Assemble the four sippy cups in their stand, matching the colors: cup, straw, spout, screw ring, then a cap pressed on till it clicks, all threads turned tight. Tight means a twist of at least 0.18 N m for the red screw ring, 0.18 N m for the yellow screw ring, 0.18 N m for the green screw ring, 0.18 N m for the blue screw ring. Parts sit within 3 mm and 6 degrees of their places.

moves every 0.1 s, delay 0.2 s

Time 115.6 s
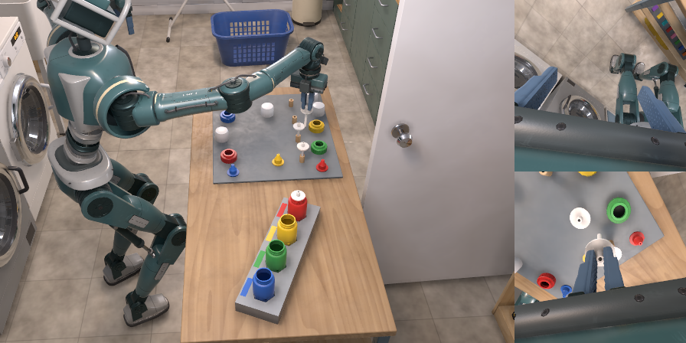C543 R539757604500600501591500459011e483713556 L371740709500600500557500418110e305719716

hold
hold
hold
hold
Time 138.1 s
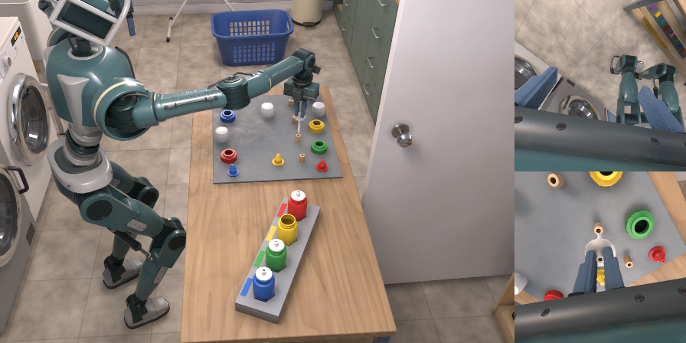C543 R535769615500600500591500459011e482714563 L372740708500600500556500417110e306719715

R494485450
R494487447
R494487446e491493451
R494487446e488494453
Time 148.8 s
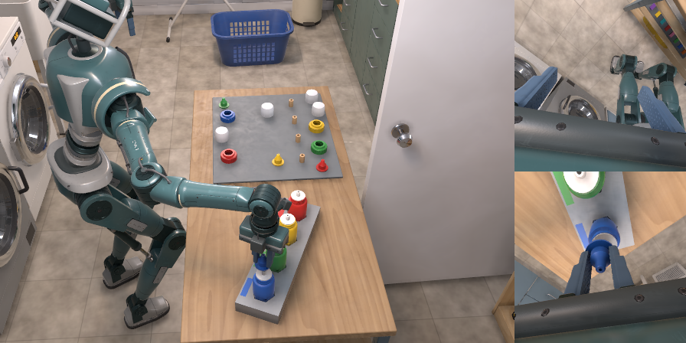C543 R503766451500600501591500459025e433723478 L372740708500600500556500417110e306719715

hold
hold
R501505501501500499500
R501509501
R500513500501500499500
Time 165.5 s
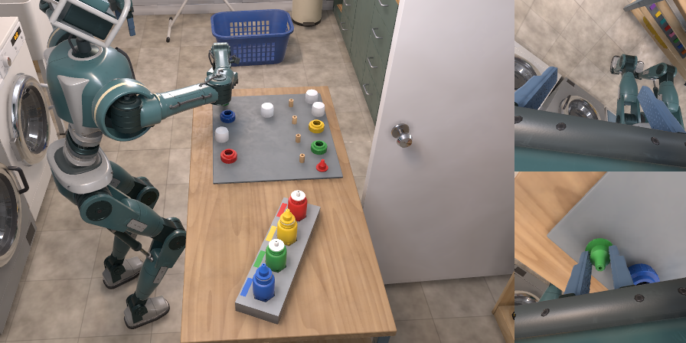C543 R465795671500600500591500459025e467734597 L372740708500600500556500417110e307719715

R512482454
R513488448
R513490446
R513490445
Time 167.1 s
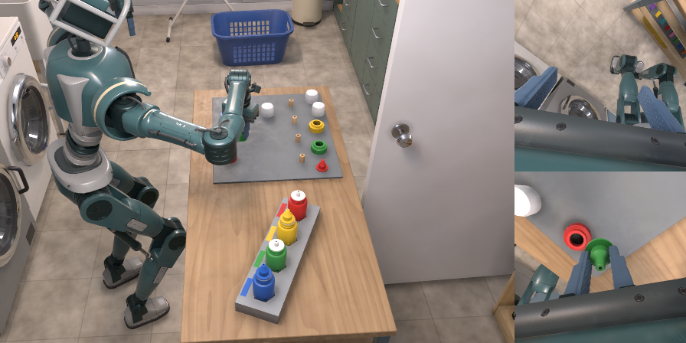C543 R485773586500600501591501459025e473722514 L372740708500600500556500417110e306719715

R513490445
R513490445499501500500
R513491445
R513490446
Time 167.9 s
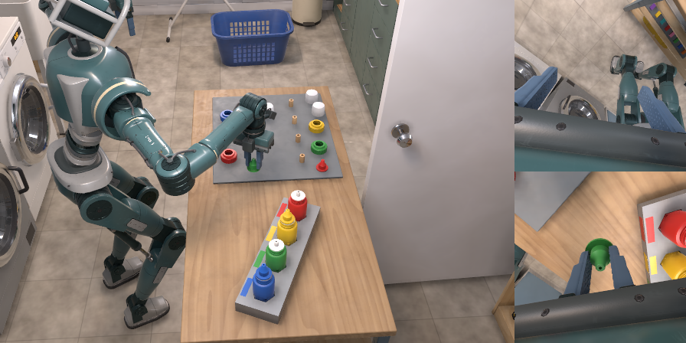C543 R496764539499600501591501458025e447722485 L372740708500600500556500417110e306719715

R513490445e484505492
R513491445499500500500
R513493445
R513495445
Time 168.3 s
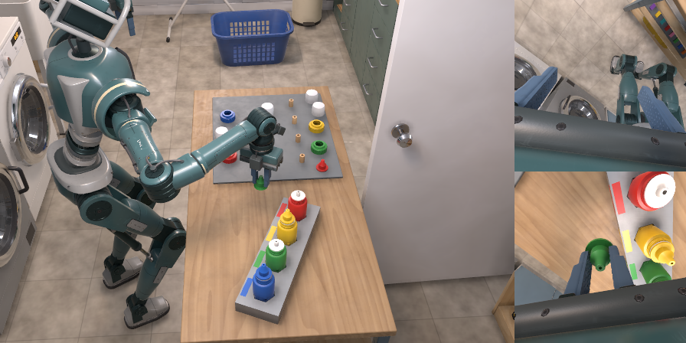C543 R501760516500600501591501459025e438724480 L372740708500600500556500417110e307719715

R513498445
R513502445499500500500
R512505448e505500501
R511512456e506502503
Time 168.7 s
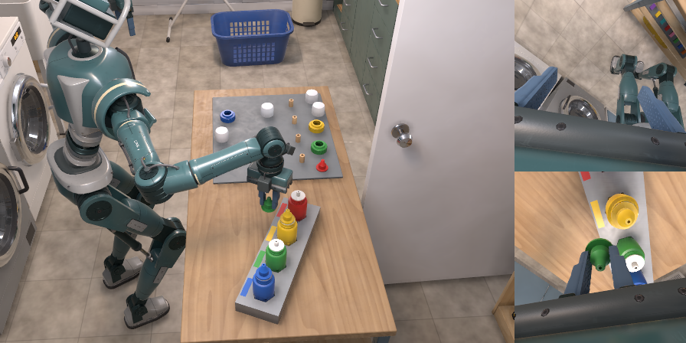C543 R507759493500600501591501458025e435723479 L372740708500600500556500417110e307719715

R508517466499500500500
R505517478
R504513488
R502507496
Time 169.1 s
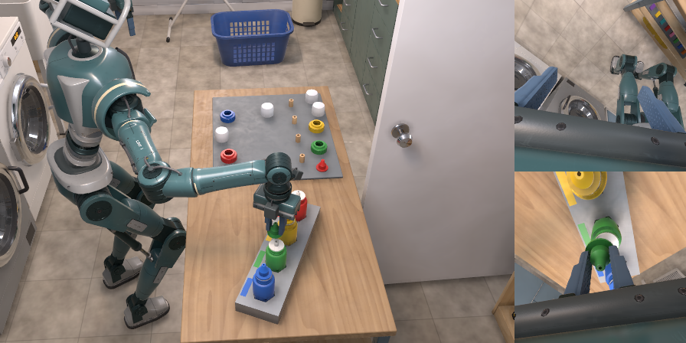C543 R511764475499600501591501458025e437724480 L372740708500600500556500417110e307719715

R501502499
hold
hold
R500503501501500499500
R501506502502500498500
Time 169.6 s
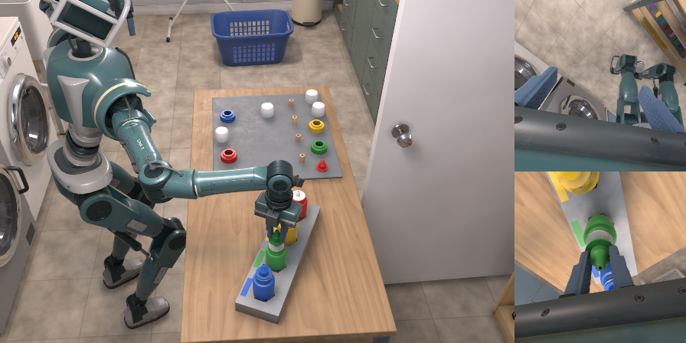C543 R511767473500600500591500458025e437723480 L372740708500600500556500417110e307719715

R500509501
R500512500
R500512500
R500509500
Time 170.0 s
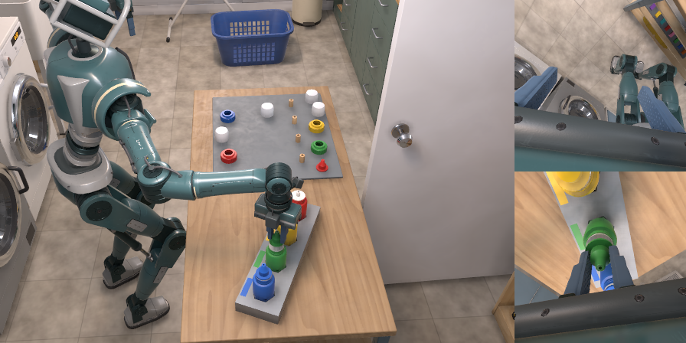C543 R512769473502600502591499458025e436724480 L372740708500600500556500417110e307719715

hold
R500501500
hold
hold
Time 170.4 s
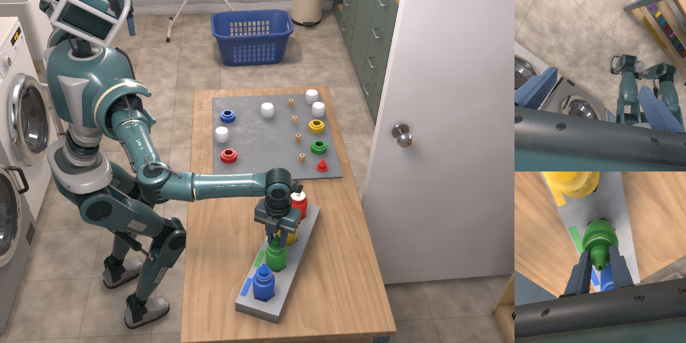C543 R512773474502600502591499458025e436724479 L372740708500600500556500417110e307719715

R500501500500499500513
hold
R500501500500500500500
hold
R500495500
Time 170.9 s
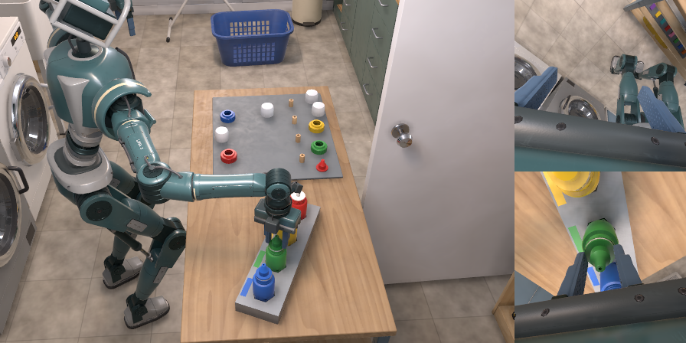C543 R512773474502600502591499459038e436724479 L372740708500600500556500417110e307719715

R500488500
R501480500
R500475500
R500476500
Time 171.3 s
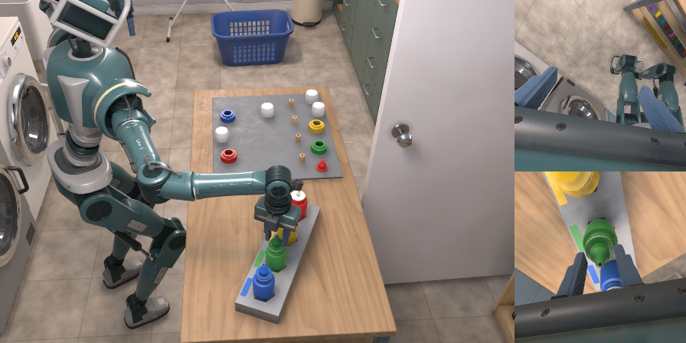C543 R512770474502600502591499459038e436723479 L372740708500600500556500417110e307719715

R500482500
R500490500
R500496500
hold
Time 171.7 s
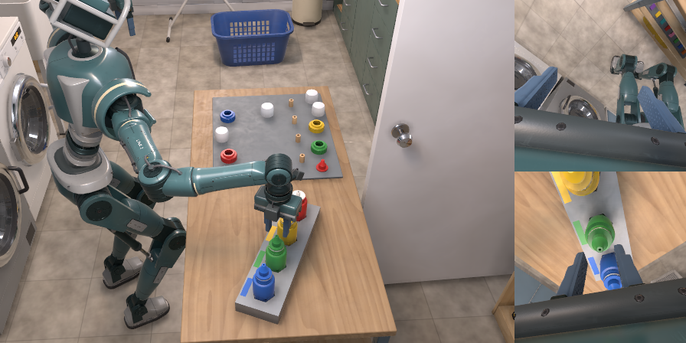C543 R512761473502600502591499459038e438723480 L372740708500600500556500417110e307719715

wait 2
B501501504
B504505515
B508510530
B513515546
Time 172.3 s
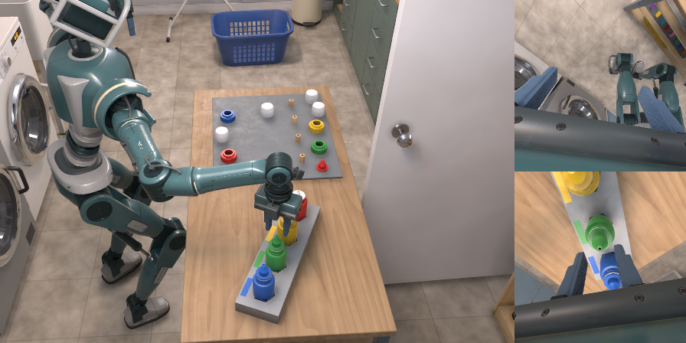C543 R512760474502600502591499459038e438723481 L371740708500600500556500417110e306719715

B516519558
B518522567
B519524571
B519524572
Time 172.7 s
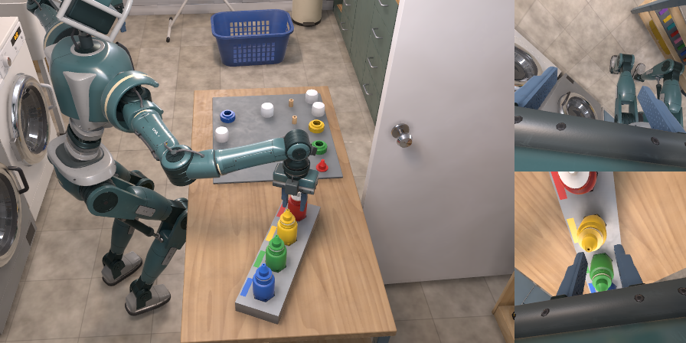C543 R526761500501600502596499471038e452723498 L358740716500600500566500425110e292719715

B518523568
B515520560
R500500499 B512515548
B509510533
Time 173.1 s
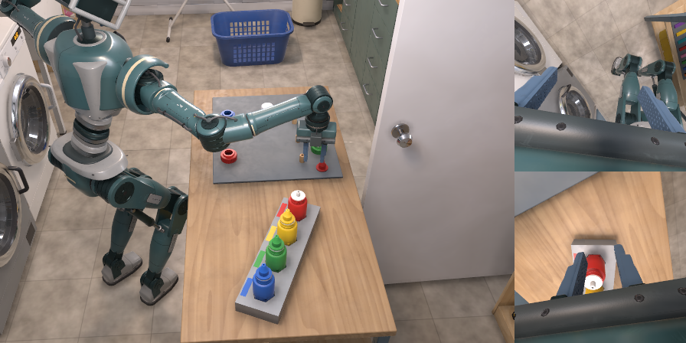C543 R542760549501600502600499491038e470723531 L333740725500600500580500440110e269719710

B505505517
hold
hold
hold
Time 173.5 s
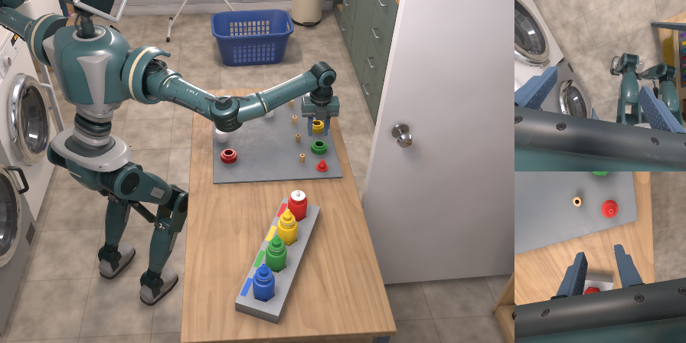C543 R546760575501600502600499502038e477723549 L320740727500600500586500449110e258720706

hold
hold
hold
R500501500500500500512
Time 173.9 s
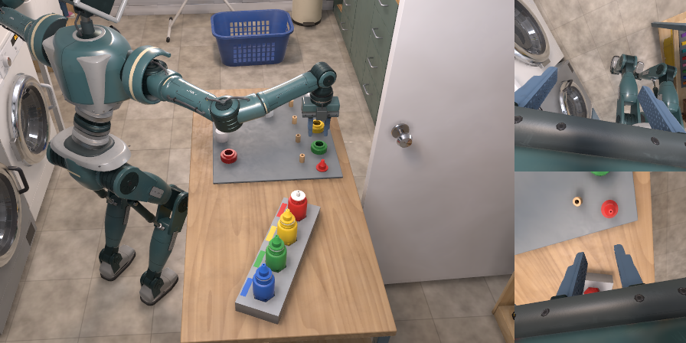C543 R546760574501600502600499501038e477723549 L320740727500600500586500449110e258719706

R502507502
R504515503
R506524505499500500500
R508532507
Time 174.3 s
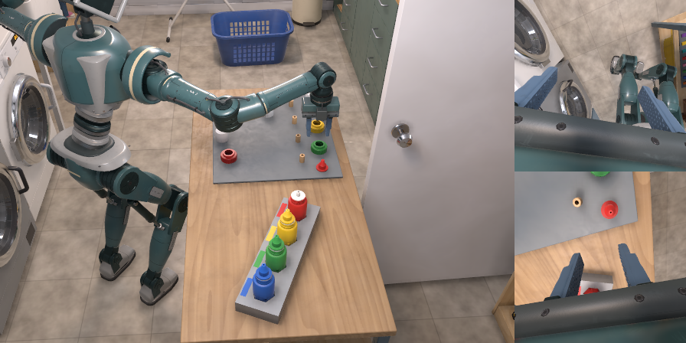C543 R547761574501600502600499501050e477723549 L320740727500600500586500449110e258719706

R510538509
R510540510
R509536508499499501500
R507529506
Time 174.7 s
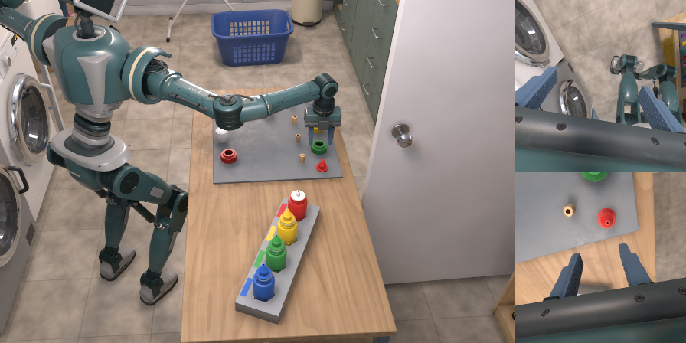C543 R550774577501600501600499501050e479723552 L320740727500600500586500449110e258719706

R505520505
R503512503
R501506502
hold
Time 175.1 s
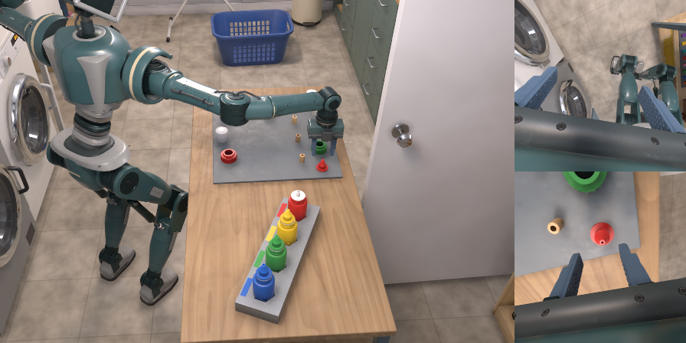C543 R553787580500600500600500502050e482724557 L320740727500600500586500449110e258719706

hold
R500499499
hold
hold
hold
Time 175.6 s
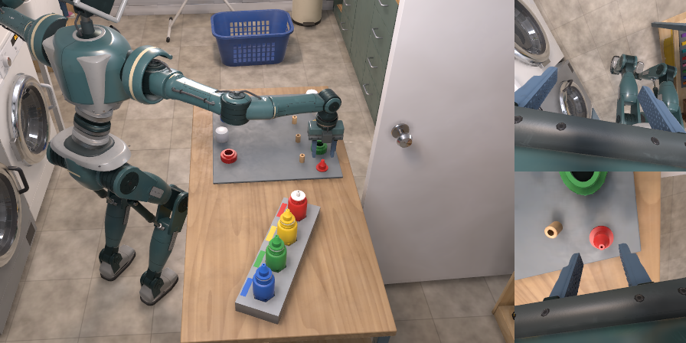C543 R553788581500600500600500502050e483724557 L320740727500600500586500449110e258719706

R500500499
hold
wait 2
R501508501
R502516501
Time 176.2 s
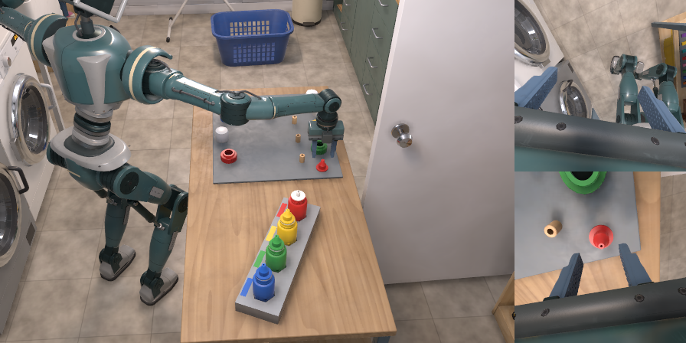C543 R553788580500600500600500502050e482724557 L320740727500600500586500449110e258719706

R502524502
R502527502499500500483
R501523501
R500515500500500500475
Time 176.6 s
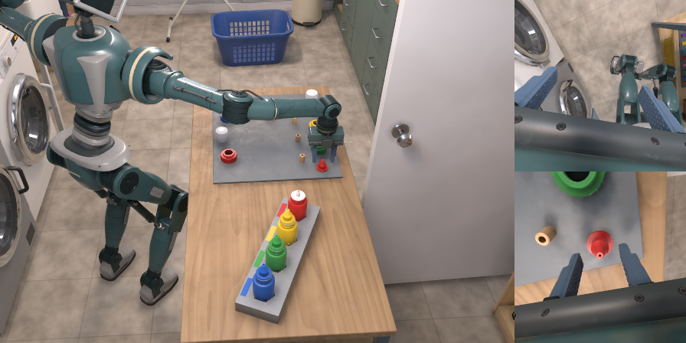C543 R554796581500600500600500502050e484724559 L320740727500600500586500449110e258719706

hold
hold
R500499500
hold
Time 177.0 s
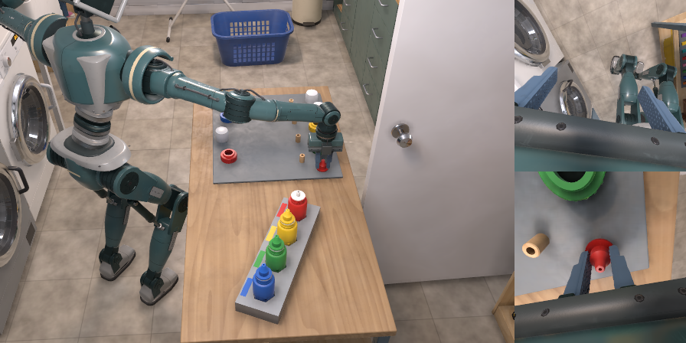C543 R554801581500600500600500501026e485725561 L320740727500600500586500449110e258719706

R500499500500500500496
R500500500
R500499500
R499492498
R498483495
R495475487
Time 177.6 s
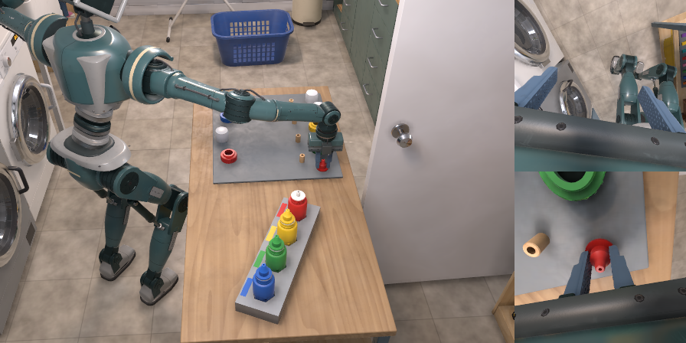C543 R554801581500600500600500502025e485725561 L320740727500600500586500449110e258719706

R491471478
R487469468e481497472
R484470462
R483471459
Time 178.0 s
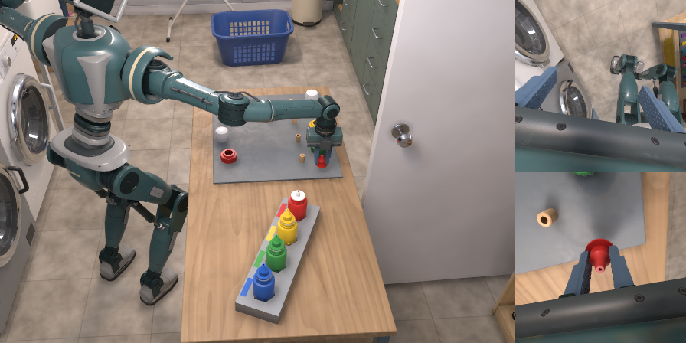C543 R551790574500600500600500502025e481723555 L320740727500600500586500449110e258719706

R483471458
R483471458
R483471459
R483472459e480497484
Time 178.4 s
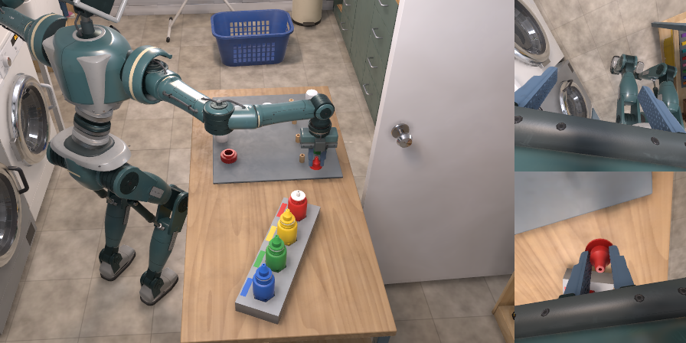C543 R544777557500600500600500502025e471722543 L320740727500600500586500449110e258719706

R483474457e481497486
R482482455500501500500e482497487
R481490454e482497488
R483498459
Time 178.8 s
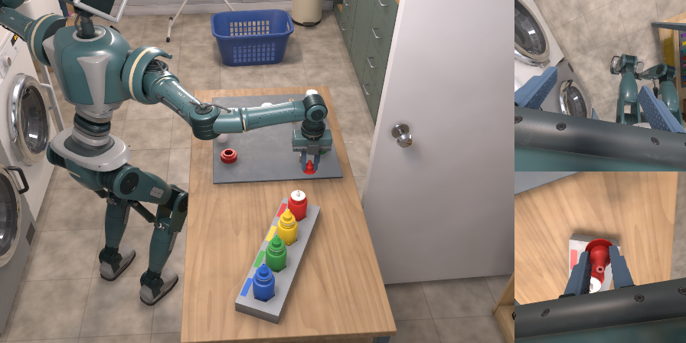C543 R537766539500600500600500502025e463720536 L320740727500600500586500449110e258720706

R486503467
R491505477
R494504485
R497503493
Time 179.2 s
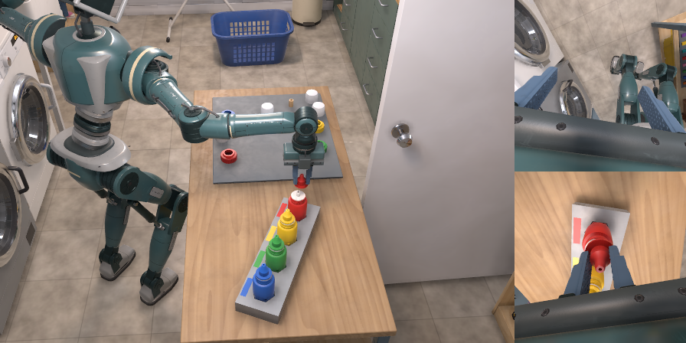C543 R530766523501600500600499501025e456719532 L320740727500600500586500449110e258719706

hold
hold
hold
hold
R500504501500500501500
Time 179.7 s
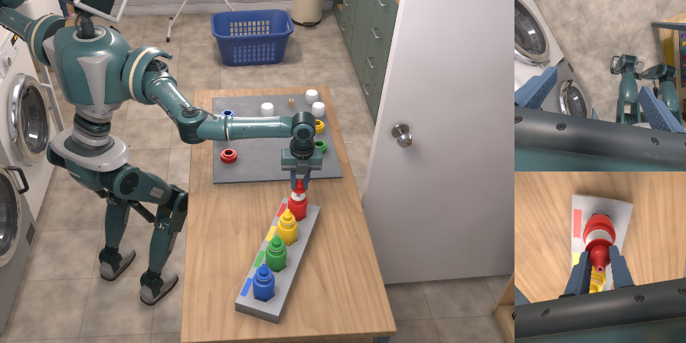C543 R529767520501600500600499501025e455719531 L320740727500600500586500449110e258719706

R499509502
R500513501
R499514500
R500512500
R500509500
